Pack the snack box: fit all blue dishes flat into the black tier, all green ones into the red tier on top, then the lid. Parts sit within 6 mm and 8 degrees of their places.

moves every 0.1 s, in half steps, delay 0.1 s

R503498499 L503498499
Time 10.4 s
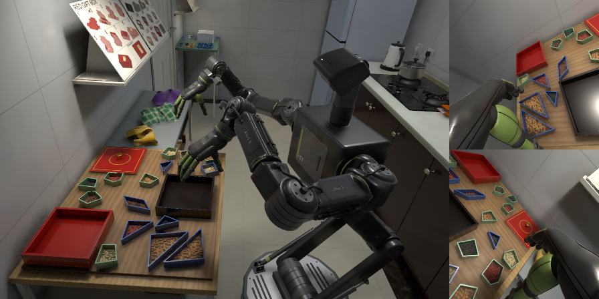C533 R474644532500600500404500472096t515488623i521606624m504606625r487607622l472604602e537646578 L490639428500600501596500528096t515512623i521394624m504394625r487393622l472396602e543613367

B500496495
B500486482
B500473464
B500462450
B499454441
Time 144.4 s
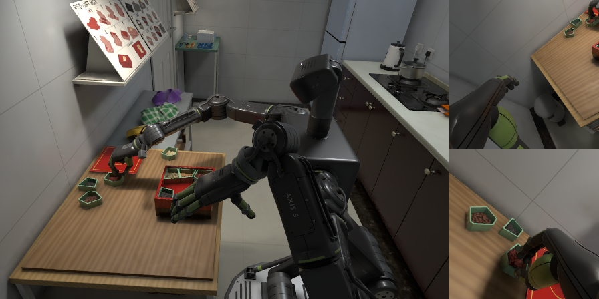C533 R407689486479598500402479499014t516533624i523561625m507561625r490540566l479539559e502635533 L501618362500600500600500496096t515530613i521377613m504376614r488376610l471381591e553619310

R500528504
R501524503
R502516501
hold
R502500501
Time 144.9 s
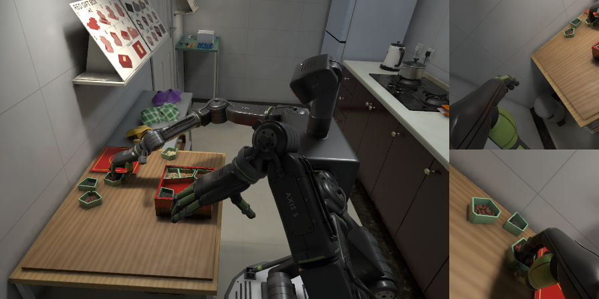C533 R407695486479598500402479499014t516533624i523561625m507561625r490540566l479539559e502638532 L501618362500600500600500496096t515530613i521377613m504376614r488376610l471381591e553619310

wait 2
Rt499504500i500495500m500496500
R502500501
Rt500504500i500495500
Rt500499500i500495500m500496500
Ri500495500m500496501
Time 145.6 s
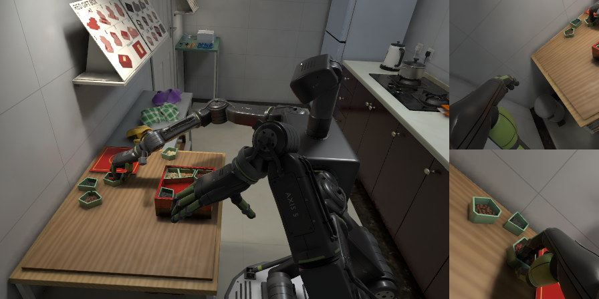C533 R407695486479598500402479499005t515536624i524556626m507557625r490540566l479539559e501638532 L501618362500600500600500496096t515530613i521377613m504376614r488376610l471381591e553619310

Ri500495500m500496501
Rm500495500
R502494504t500505499i500497499m499498499
R503474502t501511497i499496497m499497497r500500497l500500498
R504446500t502516495i498494497m499496497
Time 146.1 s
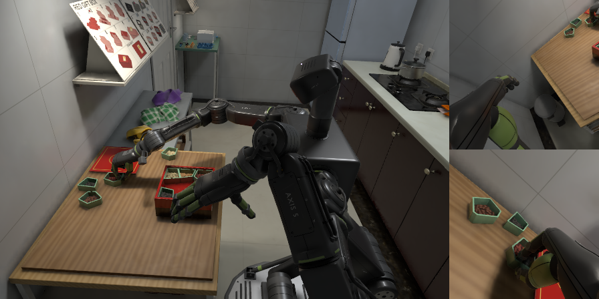C533 R407693486479598500402479499000t515536624i524551625m506553625r490540566l479539559e502637533 L501618362500600500600500496096t515530613i521377613m504376614r488376610l471381591e553619310

R511426497500498500500m500494496r500500497l501500497e503460511
R522418494t502512496i498493497r500500497e506454517
R541418489500498500500i498492497r500500497l501501498e514456524
R564428481500496500500t501511496r500500497l501501498e521460532
R587448473500494500500r500500497l500500498
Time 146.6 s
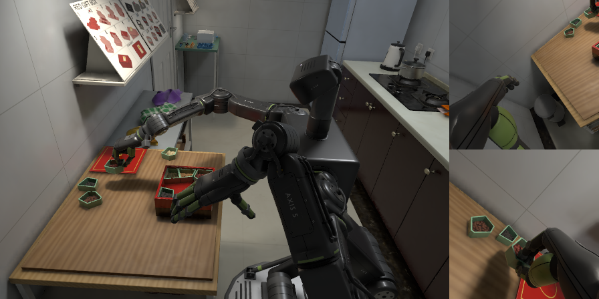C533 R415673483479598500402479497000t515538624i523551625m507553624r490540561l479540555e505626539 L501618362500600500600500496096t515530613i521377613m504376614r488376610l471381591e552619310

R605466465500494500500m499494497l500500498
R616486462500494500500r500501497l500500498
R620494460498492499500e522492526
R620500460499492497500l500501498e518490522
R621500461501492498500e510494510
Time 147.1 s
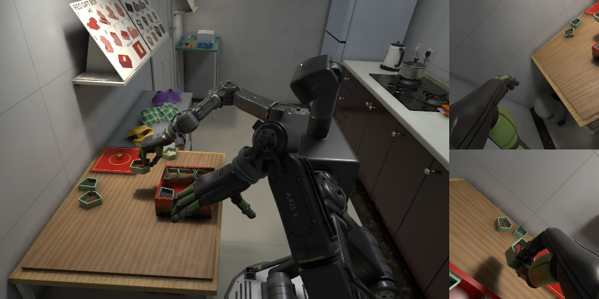C533 R446669473478598498403478491000t515538624i523551625m506553624r490541557l479540552e511623547 L501618362500600500600500496096t515530613i521377613m504376614r488376610l471381591e552619310

R610502464501494498500t502512496r499501499e502498504
R599504467501494498500e496500495
R574506475e493498492
R548508484498496499500r500501499l500501499e496500495
R526504492
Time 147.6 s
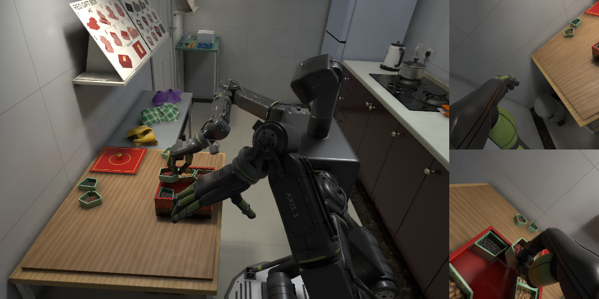C533 R469670465478598498403478486000t515538624i523551625m506553624r490542557l478541551e511623547 L502618362500600500600500496096t515530613i521377613m504376614r488376610l471381591e553618310

hold
hold
hold
R502508501501506505500
R503518499500510512500
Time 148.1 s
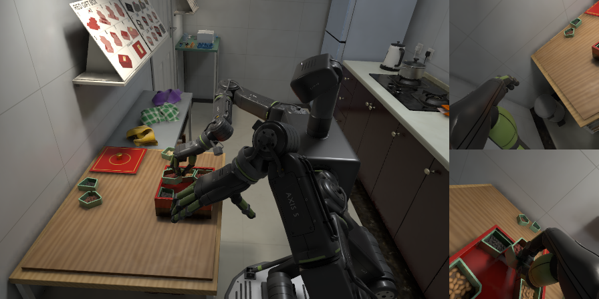C533 R470671465477597498403477487000t515538624i523551625m506553624r490542556l478542551e510624546 L501618362500600500600500496096t515530613i521377613m504376614r488376610l471381591e553618310

R503526499500506509500
R503530499500502504500
R502532501
R501528503
R498522503
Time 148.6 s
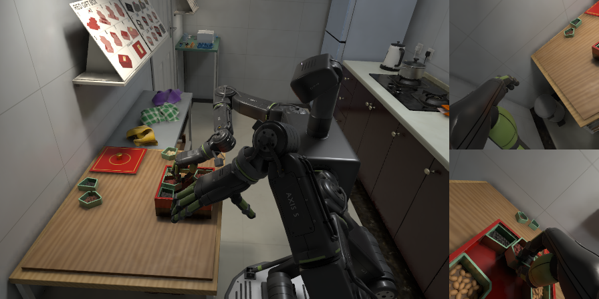C533 R470680465473596499404473490000t515538624i523551625m506553624r490542556l478542551e509630545 L501618362500600500600500496096t515530613i521377613m504376614r488376610l471381591e553618310

R495516504
R495512504
R497508505
hold
hold
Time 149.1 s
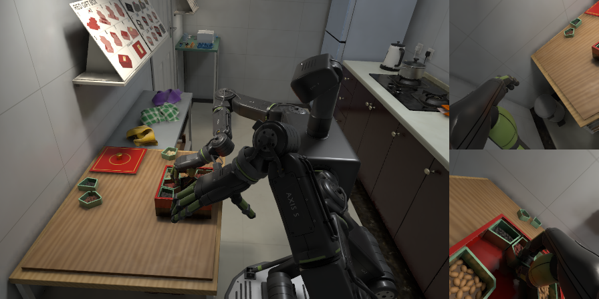C533 R469683465473596499404473490000t515538624i523551625m506552624r490542556l478542551e509632545 L502618362500600500600500496096t515530613i521377613m504376614r488376610l471381591e553618310

R499500502
hold
Rt501509497i499495498m499496499r500501500
Rt500503499i500498499m500499499r500501500
R499498502t500499500i500501500m500501500r500499500
Rt500497500i500503500m501503500r500499500
R501494503t500496500i500505500m500505500
R501476503e500478500 Le500502500
R499456506t500498500i500503500
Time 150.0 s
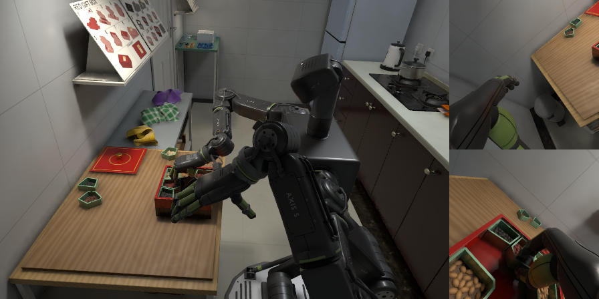C533 R469682465473596499404473490006t515534624i523554625m507556624r490542556l478542550e509630545 L501618362500600500600500496096t515530613i521377613m504376614r488376610l471381591e553618310

R491452527500506496500t501500500i500505500m500503500r500499504l500498503
R483458555499512493500m500503500l500499503
R471472583500514488500i500504501m500503501r500499507l501498506
R464486599501518487500l501499503e553488553
R458494610499520486500t500499501r500499504l501498503e554488547
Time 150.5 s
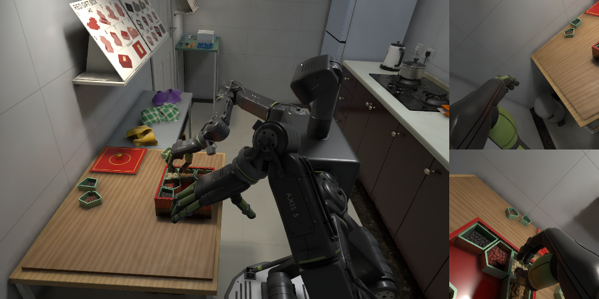C533 R464672479480598501402480499012t515533624i523561625m506561625r490541562l478540555e519624555 L502618362500600500600500496096t515530613i521377613m504376614r488376610l471381591e553618310

R458496614499522486500r500500502l501499503
R460498615499522486500r500500502
R457498616496522486500r500500502l500500502
R457498616496522486500
R458500614496522486500e517494510
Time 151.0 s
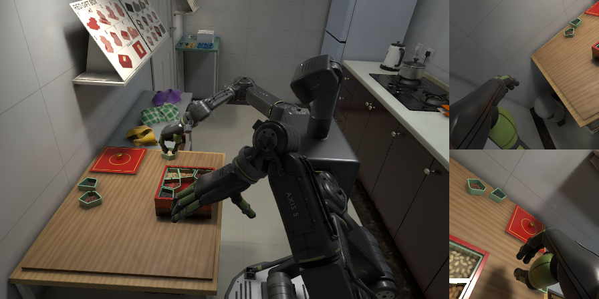C533 R452672510494600501402494520014t515532625i523561626m506561625r490540566l479539559e530625564 L502618362500600500600500496096t515530613i521377613m504376614r488376610l471381591e553619310

R460510611496522486500
R462522603497520489500
R470542584498516492500
R480554560499510495500
R490554533499506497500
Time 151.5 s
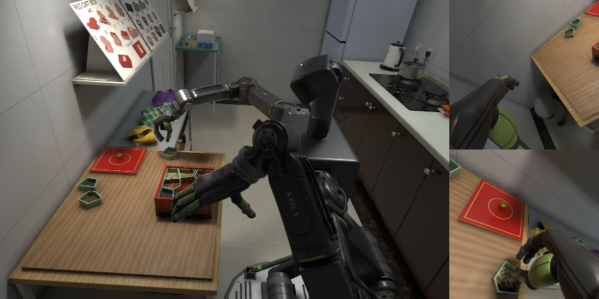C533 R442679537505600498407506537014t515532625i523561626m506561625r490540566l479539559e531627564 L501618362500600500600500496096t515530613i521377613m504376614r488376610l471381591e553619310

R496542511
R499522502500502500500
hold
hold
hold
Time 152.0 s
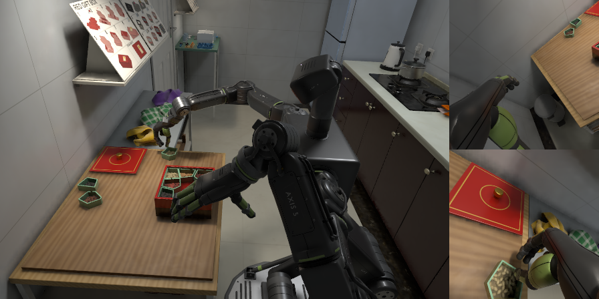C533 R441687540507600497408507539014t515532625i523561626m506561625r490540566l479539559e530629564 L501618362500600500600500496096t515530613i521377613m504376614r488376610l471381591e553618310

hold
hold
R501498498
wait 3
R504508500
R505518499
R505526499500498500500
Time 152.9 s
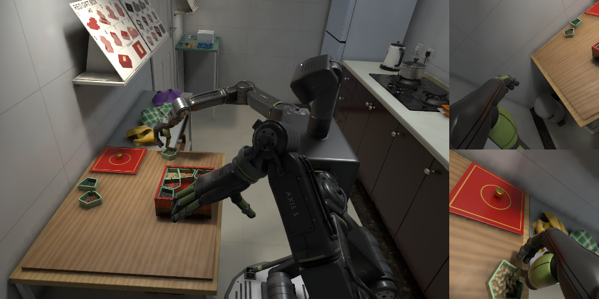C533 R441689539506600497408507539014t515532625i523561626m506561625r490540566l479539559e530630564 L501618362500600500600500496096t515530613i521377613m504376614r488376610l471381591e553618310

R503530499
R502524501
R503516499e500502500
R503508499e500496500
hold
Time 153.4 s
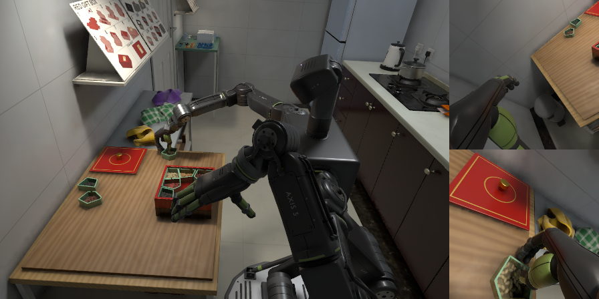C533 R441695539507600497408507538014t515532625i523561626m506561625r490540566l479539559e530631564 L501618362500600500600500496096t515530613i521377613m504376614r488376610l471381591e553618310

hold
hold
Rt500507499i500494499m500495500
R500500500
Rt500506500i500494500m500495500
Rt500504500i500496500m500495500
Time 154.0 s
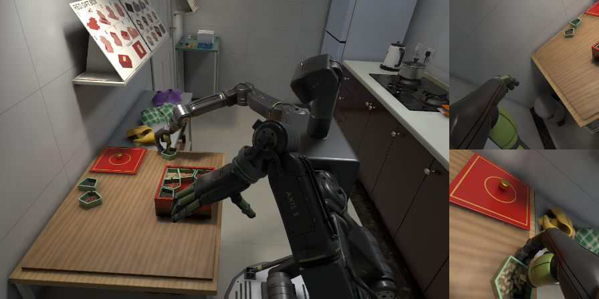C533 R441695539506600497408507538004t515537624i524555625m506556625r490540566l479539559e530631564 L502618362500600500600500496096t515530613i521377613m504376614r488376610l471381591e553618310

R502500501t500499500i500496500m500495500
Rt500501500m500497500
Rt501507498i499497499m500499499r500500499
R502496501t501514496i499496498m499497498r500500497l500501498
R503474499t502517493i498494497m499495496l501500497
R504448498499498502500t501515494r500500497l501501497
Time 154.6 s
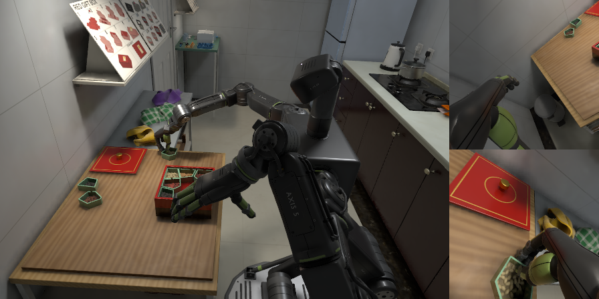C533 R441694539507600497408507538000t515539624i524553625m506554625r490540564l479539558e530631564 L501618362500600500600500496096t515530613i521377613m504376614r488376610l471381591e553618310

R505428491499490502500i498492497m500493496r500500497l501501497
R508418482500480500500m500493497r500500497
R516420463501464498500r500500497l500500498
R524428447500446500500r500500497l500500498
R528448438500432500500e517482507
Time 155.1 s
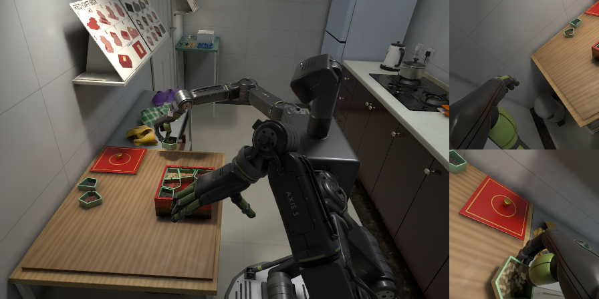C533 R444675533507600499402507517000t515540624i523553625m506553625r490540560l479540554e533626566 L501618362500600500600500496096t515530613i521377613m504376614r488376610l471381591e553618310

R530468432500426500500
R531484430501424498500t502515495r500501498l500501498
R529492429498424499500
R529498429498424499500
R531500430500424500500r499501499l500501499
